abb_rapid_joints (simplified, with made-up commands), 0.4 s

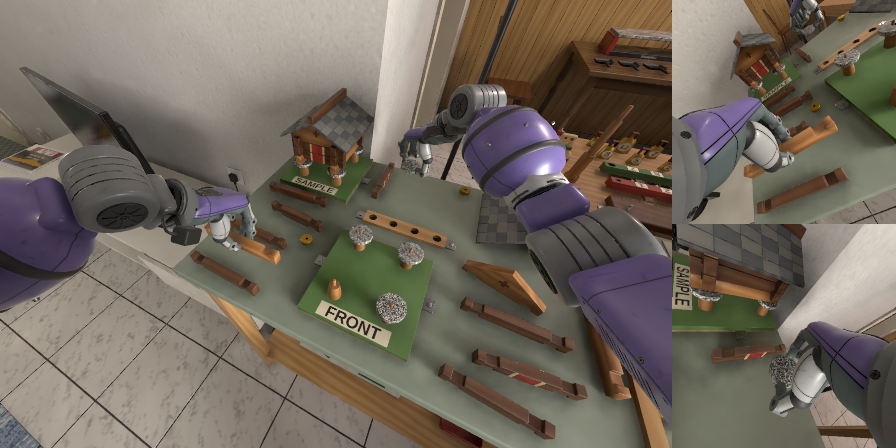R joints 92 21 -33 56 46 -68 -8, 721 -192 61, 0 0 -100, 94 35 0, 27, tips 16 18 107, 17 75 107, 6 45 63, -10 42 56. L joints 77 62 -50 128 54 -70 35, 474 177 77, 0 0 -100, -91 42 0, 11, tips 15 -33 124, 24 -58 126, 6 -59 125, -10 -42 56. Torso joints 365. Base. Head 0 48. Camera 184 0 442, 67 0 -74, 0 -100 0
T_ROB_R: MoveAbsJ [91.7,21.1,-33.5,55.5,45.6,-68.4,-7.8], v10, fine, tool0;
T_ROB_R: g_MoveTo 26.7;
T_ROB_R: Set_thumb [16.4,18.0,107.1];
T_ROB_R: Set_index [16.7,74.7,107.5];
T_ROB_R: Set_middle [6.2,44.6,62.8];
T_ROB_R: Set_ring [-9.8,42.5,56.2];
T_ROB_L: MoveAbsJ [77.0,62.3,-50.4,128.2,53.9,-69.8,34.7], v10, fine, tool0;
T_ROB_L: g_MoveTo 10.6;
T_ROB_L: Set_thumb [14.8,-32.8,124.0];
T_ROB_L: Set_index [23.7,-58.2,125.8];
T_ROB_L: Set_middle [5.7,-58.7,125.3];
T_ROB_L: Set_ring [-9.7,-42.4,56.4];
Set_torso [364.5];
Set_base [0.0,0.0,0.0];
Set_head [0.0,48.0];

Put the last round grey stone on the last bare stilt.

T_ROB_R: MoveAbsJ [87.2,25.9,-34.6,73.9,47.7,-75.6,-1.3], v200, fine, tool0;
T_ROB_R: g_MoveTo 11.3;
T_ROB_R: Set_thumb [16.9,24.1,105.6];
T_ROB_R: Set_index [17.1,70.1,106.0];
T_ROB_R: Set_middle [6.2,44.7,62.7];
T_ROB_R: Set_ring [-9.8,42.5,56.1];
T_ROB_L: MoveAbsJ [77.1,62.3,-50.3,128.3,54.0,-69.9,34.7], v10, fine, tool0;
T_ROB_L: g_MoveTo 0.0;
T_ROB_L: Set_thumb [16.9,-52.3,117.2];
T_ROB_L: Set_index [21.8,-48.1,121.9];
T_ROB_L: Set_middle [5.3,-49.2,121.2];
T_ROB_L: Set_ring [-9.7,-42.1,56.6];
Set_base [-0.1,0.2,0.0];
